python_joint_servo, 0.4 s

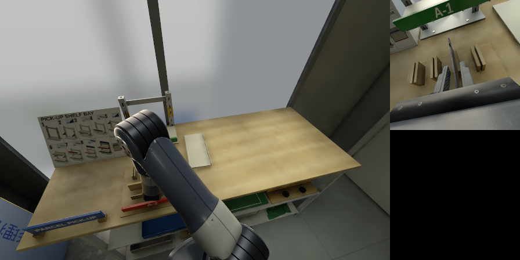R joints -32 57 109 -134 45 -12, 535 163 67, 82 -8 -57, -10 -99 0, 24. Torso joints 578. Base. Camera 20 127 782, 70 -25 -67, -33 -94 0
arm.servo_j([-0.553, 0.998, 1.894, -2.347, 0.779, -0.218])
arm.gripper.move(0.024)
torso.move(0.578)
base.move(0.000, 0.000, 0.000)

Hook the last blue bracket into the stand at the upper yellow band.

arm.servo_j([-0.540, 1.033, 1.863, -2.368, 0.780, -0.209])
